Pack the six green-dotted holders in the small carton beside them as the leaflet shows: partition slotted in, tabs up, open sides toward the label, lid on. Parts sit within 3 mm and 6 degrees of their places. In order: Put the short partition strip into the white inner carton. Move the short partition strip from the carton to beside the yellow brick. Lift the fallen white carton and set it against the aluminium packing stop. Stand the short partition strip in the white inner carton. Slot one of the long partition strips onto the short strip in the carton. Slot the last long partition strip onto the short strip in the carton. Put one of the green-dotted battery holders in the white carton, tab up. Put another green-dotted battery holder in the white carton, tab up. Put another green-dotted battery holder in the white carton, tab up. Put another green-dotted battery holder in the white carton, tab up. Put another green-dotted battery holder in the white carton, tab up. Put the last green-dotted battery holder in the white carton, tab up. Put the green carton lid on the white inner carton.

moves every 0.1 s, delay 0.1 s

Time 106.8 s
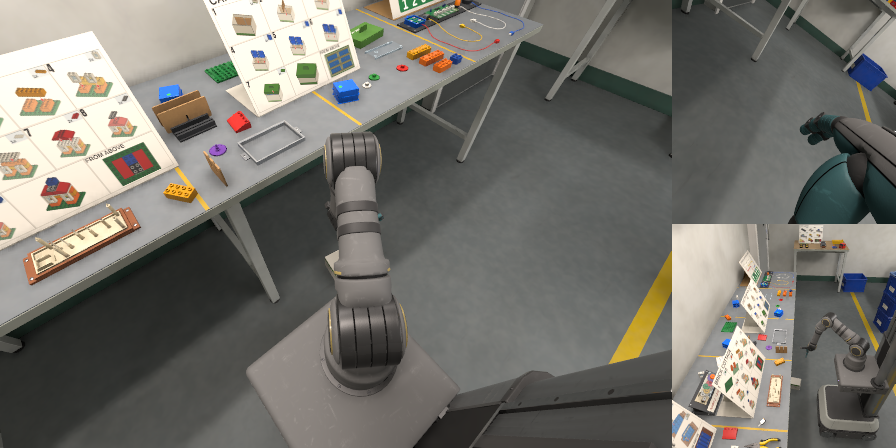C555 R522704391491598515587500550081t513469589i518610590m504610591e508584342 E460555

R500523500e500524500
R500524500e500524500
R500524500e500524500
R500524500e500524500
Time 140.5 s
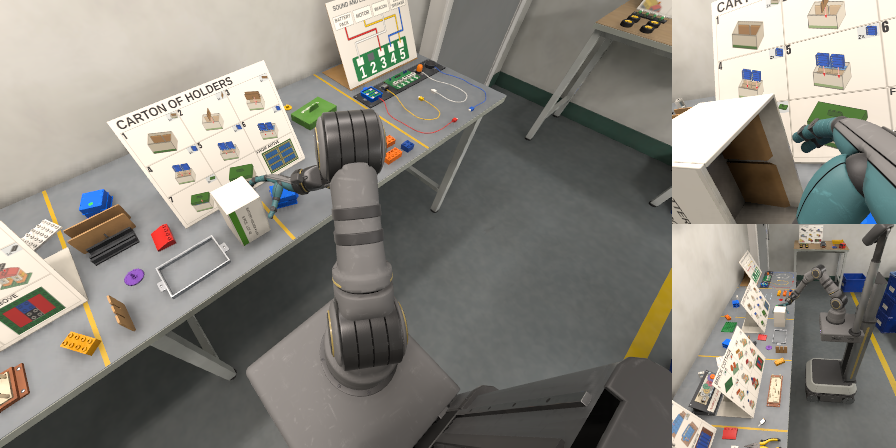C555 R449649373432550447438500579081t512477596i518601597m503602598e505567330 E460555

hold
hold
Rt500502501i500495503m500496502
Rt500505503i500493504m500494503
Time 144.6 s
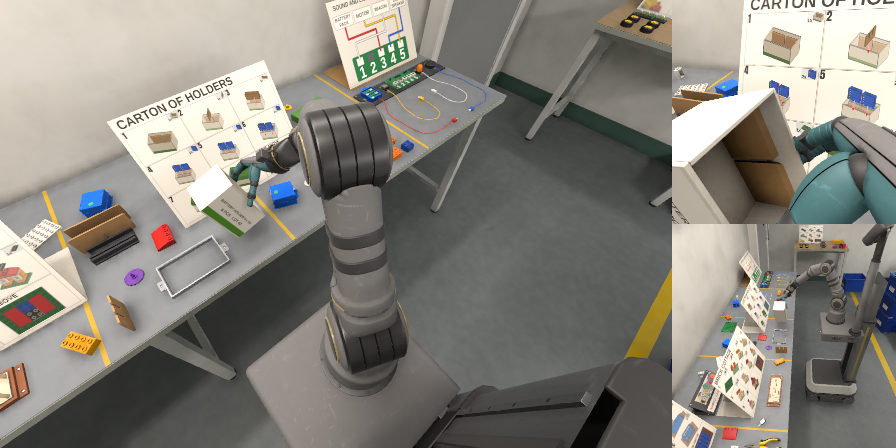C555 R443631366453571448436513576081t512487602i518587605m503582605e503553310 E460555

R471485476506495471500
R470491475510495472500
R469497473514494473500
R470503473519494476500t499511502i499489503m501489500
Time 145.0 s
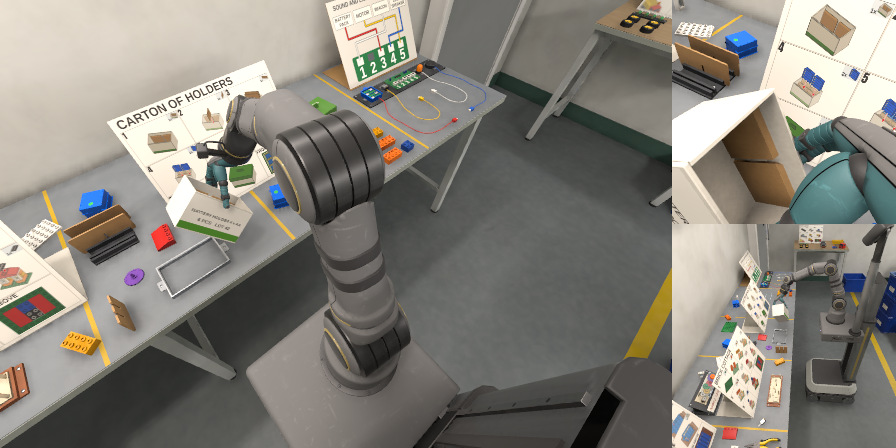C555 R433626358485586451439531573081t512487602i518587605m503582605e499551302 E460555

R471508473523493479500
R472511473526493482500
R473514473527493484500
R473515473527493485500
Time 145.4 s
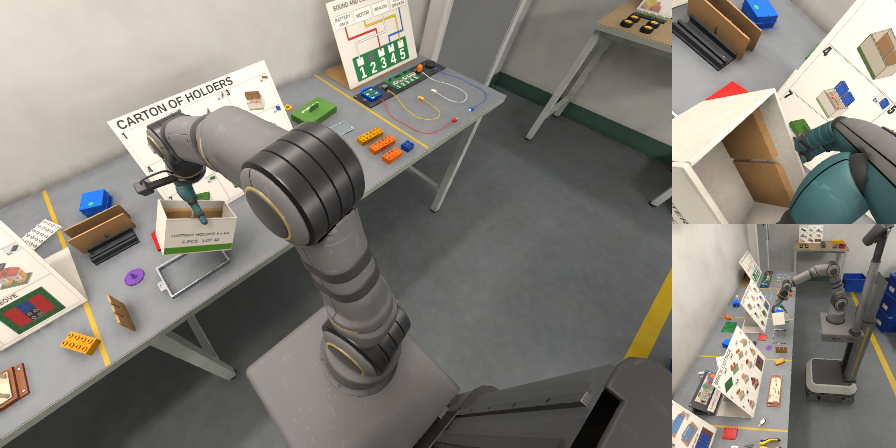C555 R424629349513596475441528576081t512487602i518588605m504582605e493550296 E460555

R474516474527492485500
R475516475527492485500
R477516477525493487500
R483517484518495491500
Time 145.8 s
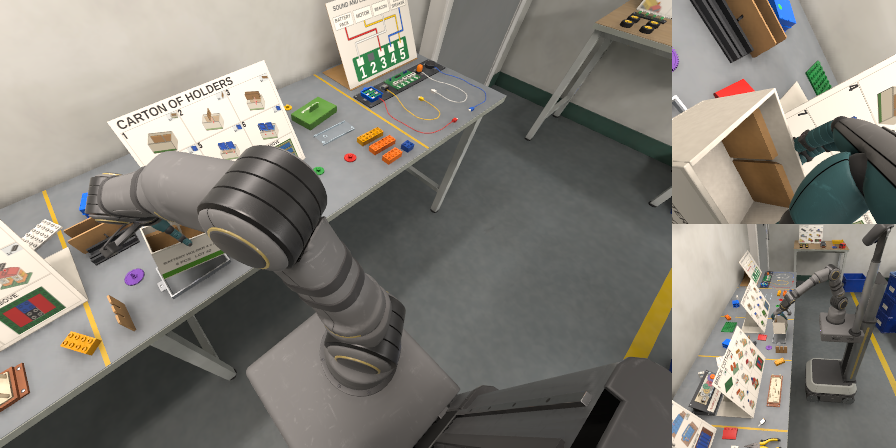C555 R415634341532594509438514577081t512487602i518587605m504582605e485553291 E460555

R491517492510497495500
R497513498504499498500
hold
hold
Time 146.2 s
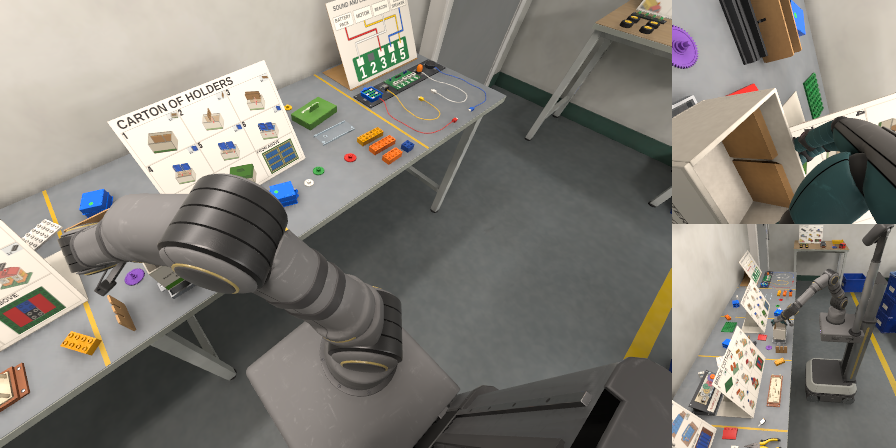C555 R411640337539588526435506576081t512487602i518587605m504582605e477557288 E460555

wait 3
R501499501
R502499502t500511502i498488503
hold
hold
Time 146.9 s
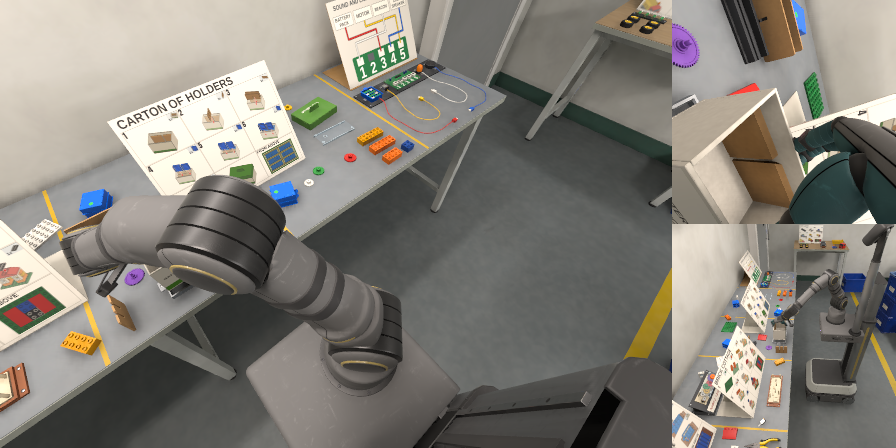C555 R411640337539588526435506576081t513487602i517587605m504582605e477557288 E460555

hold
hold
R500503501
R500507501500500499500
R500510501
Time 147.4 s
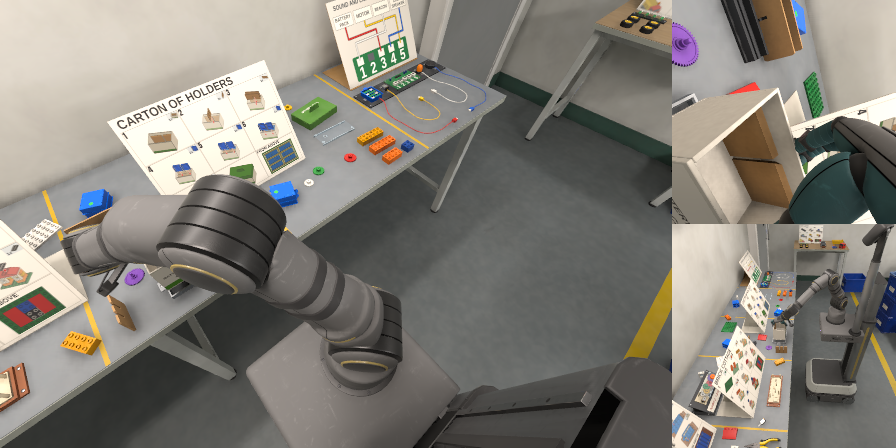C555 R411640337539588526435506576081t514487602i517587605m504581605e477557288 E460555

R500511501
R500509501t497511502i500487503
R501508501
R501507501
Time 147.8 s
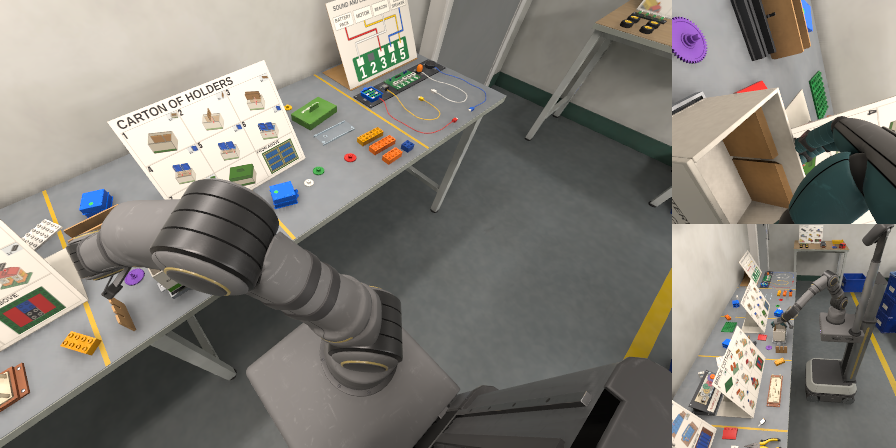C555 R411644337540588526435506576081t514487602i517587605m504581605e475558288 E460555

R501507500
R500506500
R500505500
R500504501
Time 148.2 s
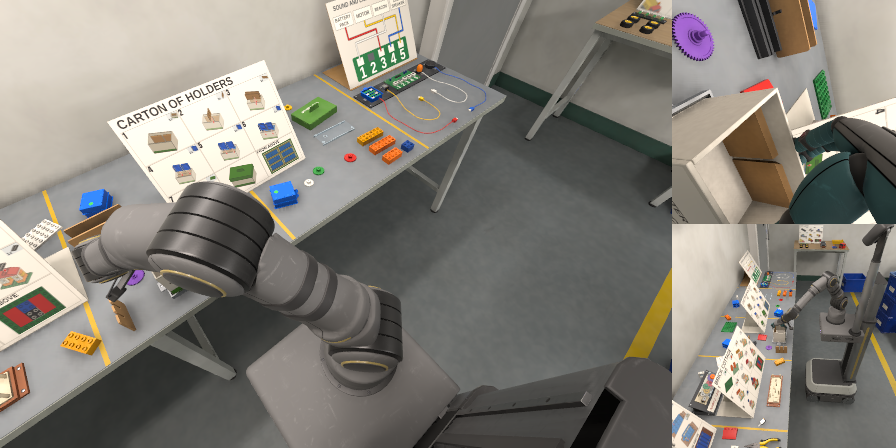C555 R411647337540588526436507576081t513487602i517586605m504582605e473559288 E460555

R501503501
R501502501
hold
hold
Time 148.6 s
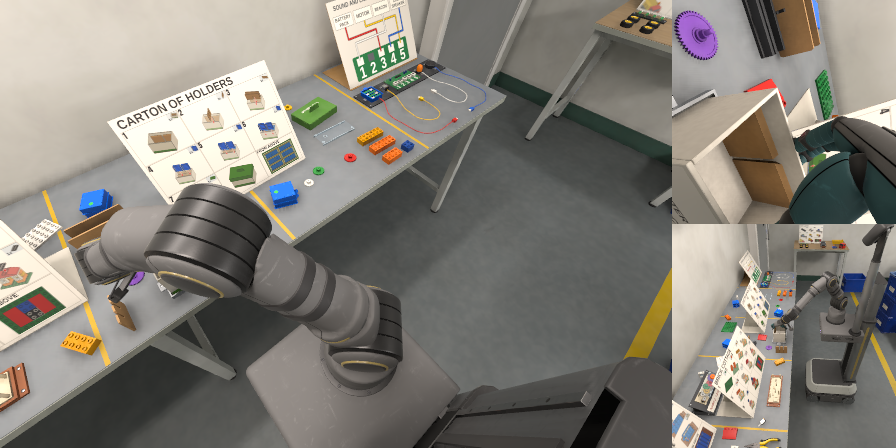C555 R411648337540588526435507576081t513487602i517586605m504582605e473559288 E460555

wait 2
Rt498508502i500491502m500492500
Rt499503501i500497501m500497500
Rt500499500i500501500m500501500
hold
Rt501500500i500501500m500502500
Rt501500500i500501499m500503500
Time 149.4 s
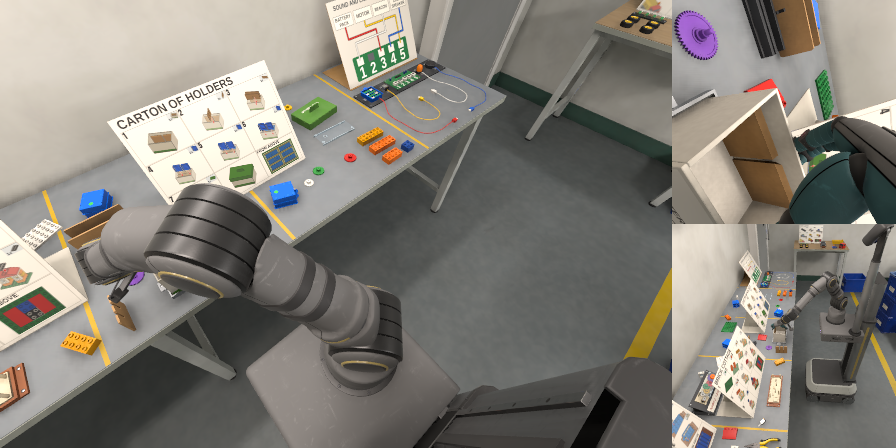C555 R411648337540588526435506576081t513483601i517588604m503583605e473559288 E460555

Rt500498499i500505497m500508499
Rt500494496i500511492m500513495
Rt501492494i500516489m500516492
Ri500511493m500513493
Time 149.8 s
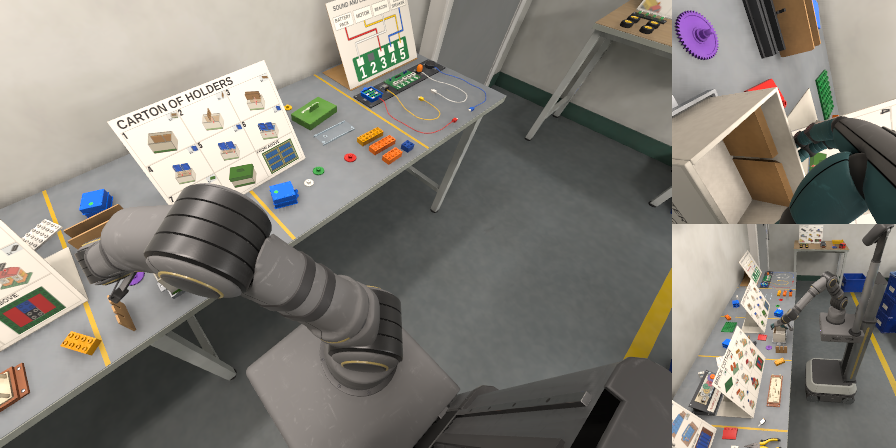C555 R411648337540588526435507576081t513479599i517595600m503593603e473559288 E460555

Rt500497497i500505497m500508495
Rt499499499i500500501
Rt499500499
hold
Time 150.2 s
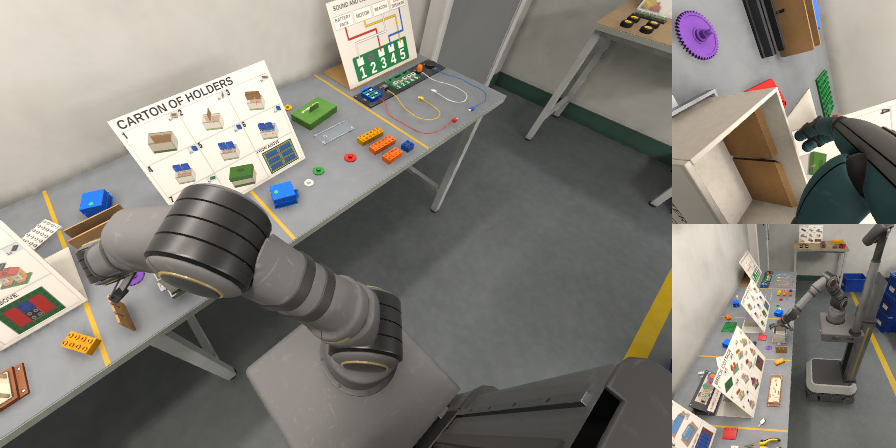C555 R411648337540588526435506576081t513475595i517603596m503603597e473559288 E460555

R500499501
R498495499
R496488498
R495477497
R496467498
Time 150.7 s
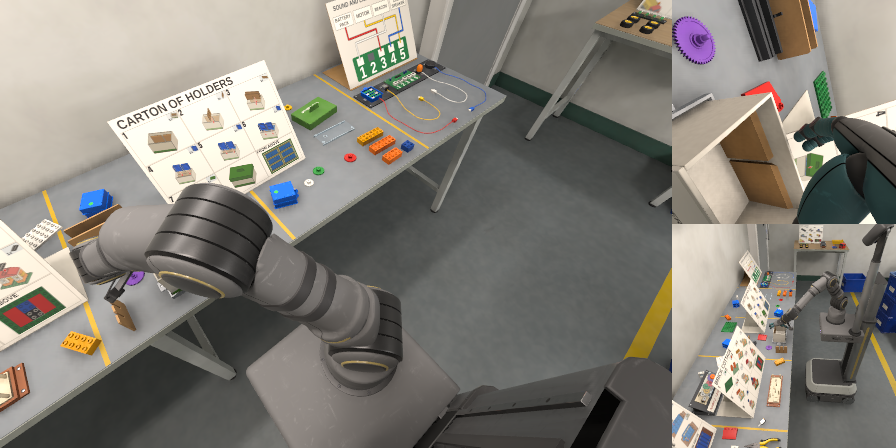C555 R410646336540588526435507576081t513475595i517602596m503603597e473559288 E460555

R497461498
R498463499
R498474499
hold
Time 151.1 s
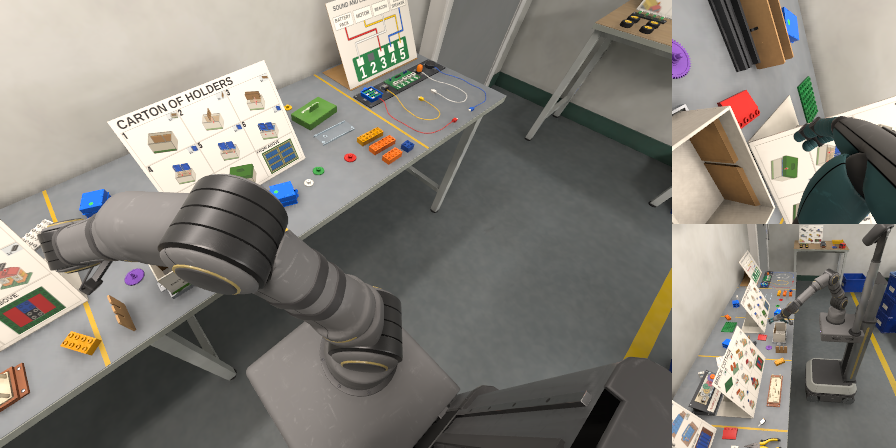C555 R408633335539588526435506576081t513475595i517602596m503603597e477556288 E460555

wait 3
Rt500501501
Rt500503503i500497503m500498502
Rt501507506i500492506m500494505
Rt500511506i500488507m500489507
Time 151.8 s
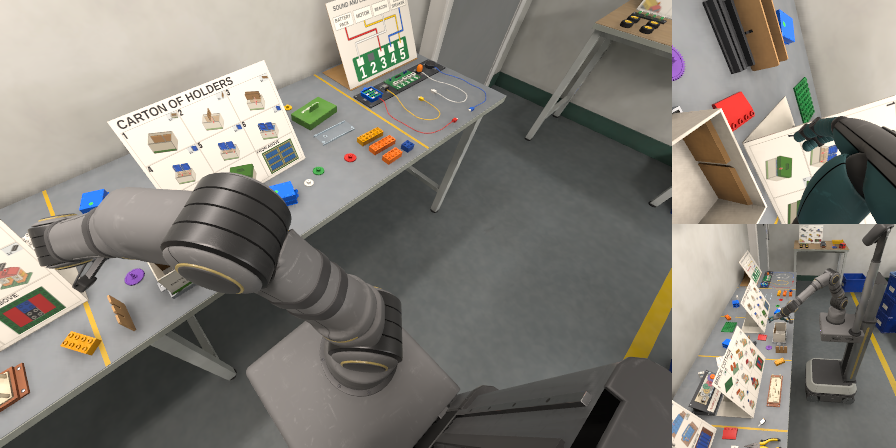C555 R408632335540588526435506576081t513477596i517602596m503603597e478556287 E460555

Rt500511506i500489506m500488507
hold
hold
hold
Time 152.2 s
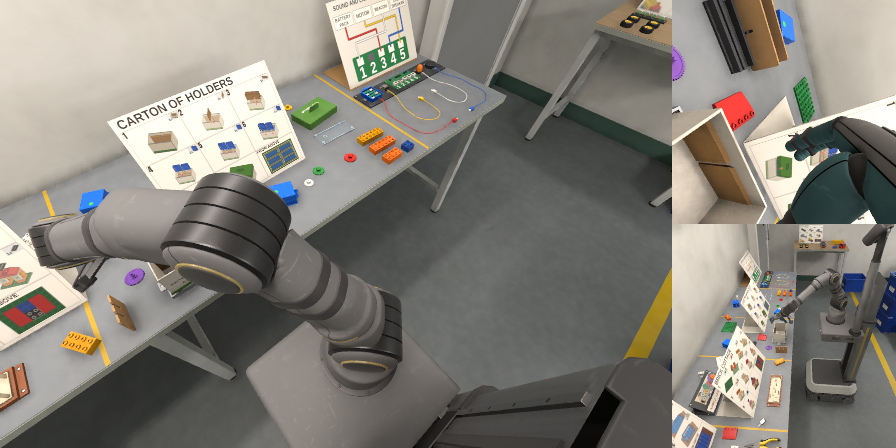C555 R408632335540588526435506576081t513489603i517590604m503590605e478556287 E460555

hold
B500502500
B501509500
B503519500
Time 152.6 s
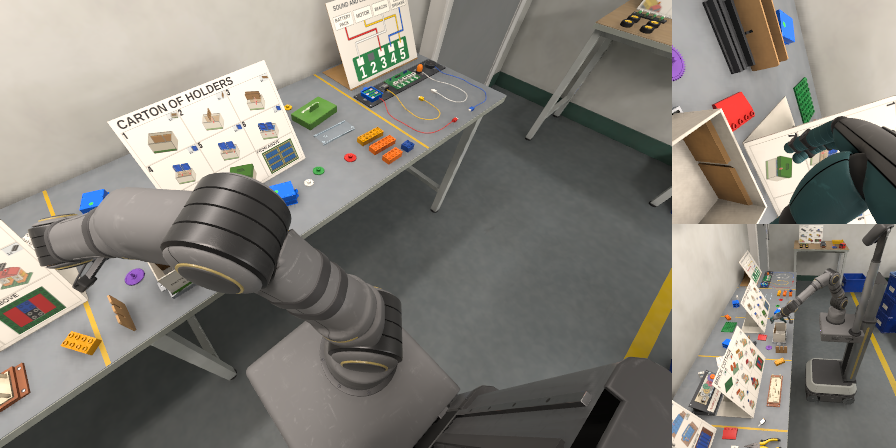C555 R408632335540588526435506576081t513490603i517589604m503590605e478556287 E460555

B504529500
B505539500
B506548500
B508555500
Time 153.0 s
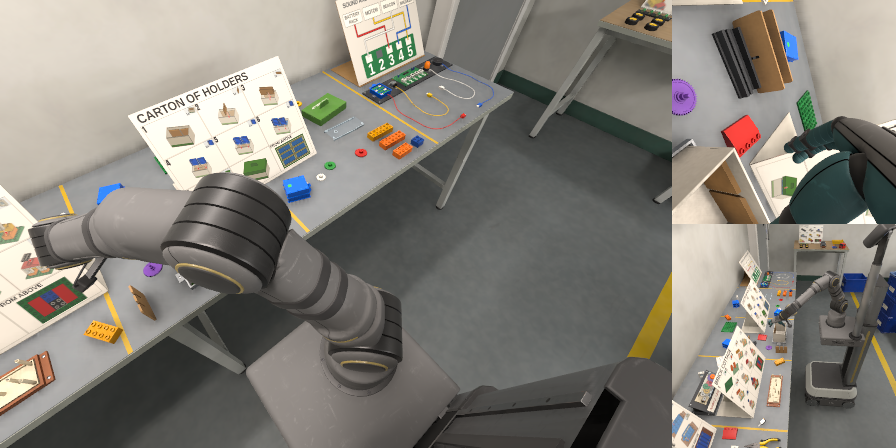C555 R408632335540588526435506576081t513490603i517589604m503590605e480556288 E460555

B509561500
B509566500
B509570500
B509571500
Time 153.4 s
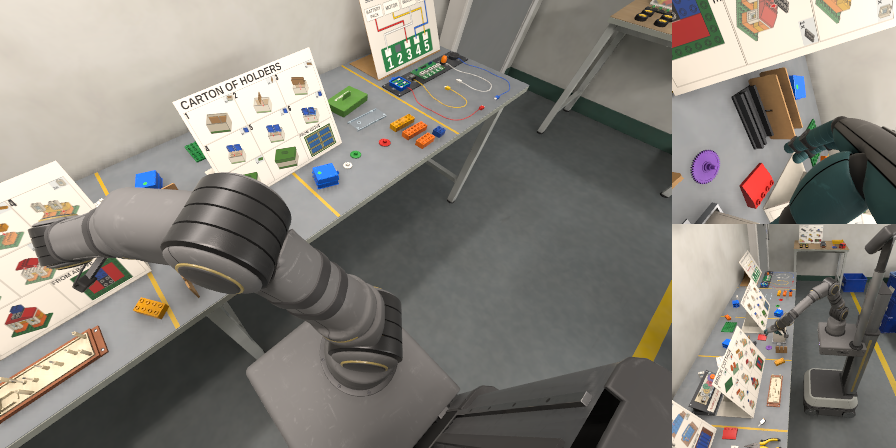C555 R408632335540588526435507576081t513490603i517589604m503590605e481556289 E460555

B510571500
B510570500
B509567500
B508562500
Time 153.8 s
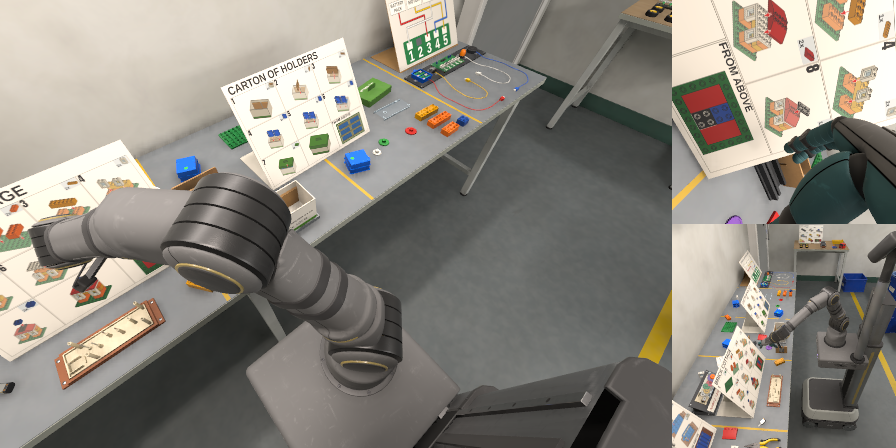C555 R408632335540588526435507576081t513490603i517589604m503590605e482556289 E460555

B507556500
B507549500
B506541500
B504531500
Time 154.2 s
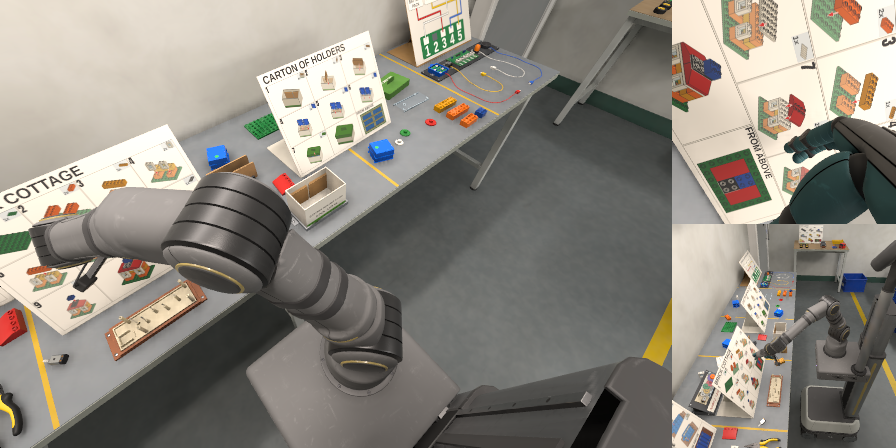C555 R409632336540588526436507576081t513490603i517589604m503590605e479556288 E460555

B502521500
B501510500
hold
hold
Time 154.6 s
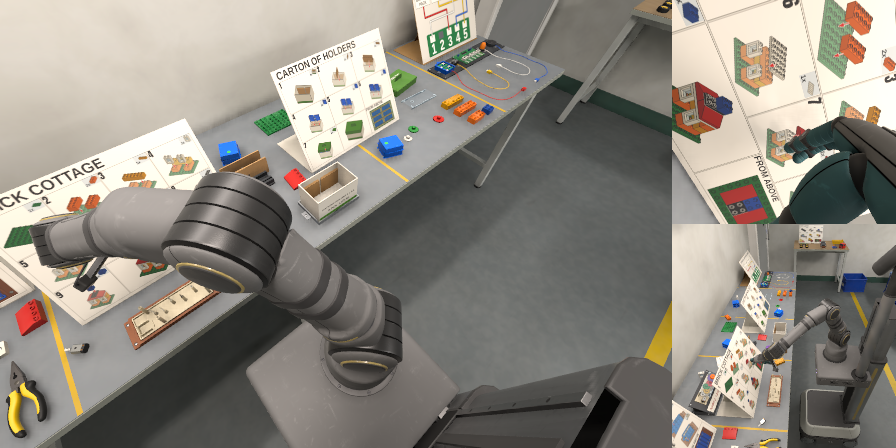C555 R409632336540588526436507576081t513490603i517589604m503590605e479556288 E460555

hold
hold
R511500505499508502500t500508501i500496501m500496500
R523501511497517505500t500514501i500491501m500491500
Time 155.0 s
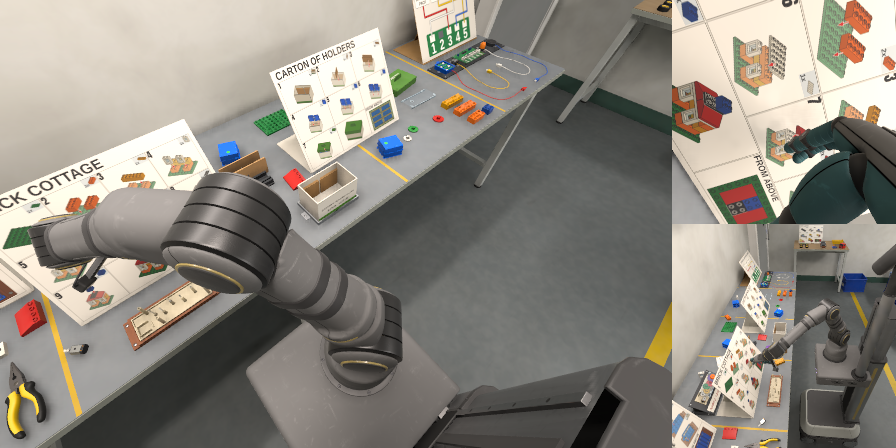C555 R409632336540588525437506577081t513491604i517589604m503589605e479556288 E460555

R535501516496527508500t500515501i500488501m500488500
R540502518496532509500t499513500i500488500m500488500
R544503519497534510500t499512500i500489500m500488500
R546504519498535510500t500513500i500488500m500488500
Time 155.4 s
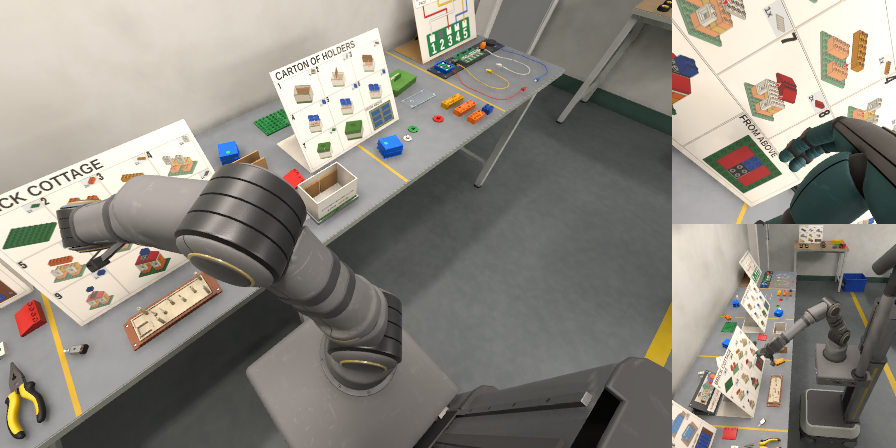C555 R420632340537592510463505593057t513506605i517575605m503576605e482554288 E460555

R547505519500535511500t500514500i501488500m500488500
R547506518501535511500t500512500i501488500m500488500
R547507518502535510500t500510500i500488500m500488500
R547508518503535510500t500503500i500490500m500489500
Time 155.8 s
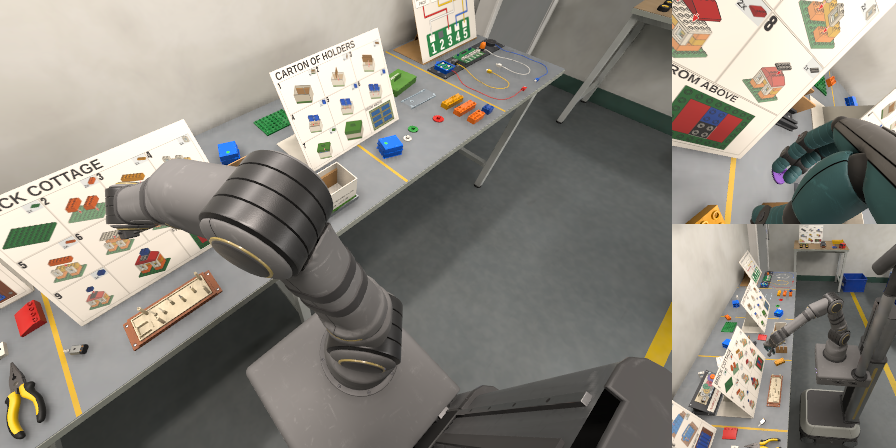C555 R438635347523597495510503599025t512522605i518559605m503560606e489551290 E460555

R547510518504535509500t500503500i500494500m500494500
R547511517505534509500t500501499i500498499m500499499
R547512517506535509500t501511497i500493498m500497498
R545513516507534508500t500501500i500499500m500499500
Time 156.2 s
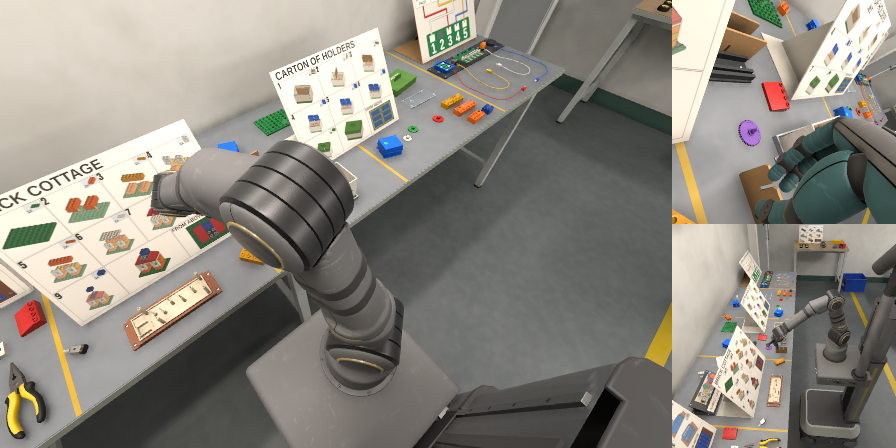C555 R453638352510599493546501589017t513525604i518554605m504555605e491550290 E460555

R540512514506530506500t501509497i500493498m500496499
R532510511505524504500t502515494i499490496m500494498
R520506507504515502500t500497501i500502501m500500501
R509503504502507501500m500502501
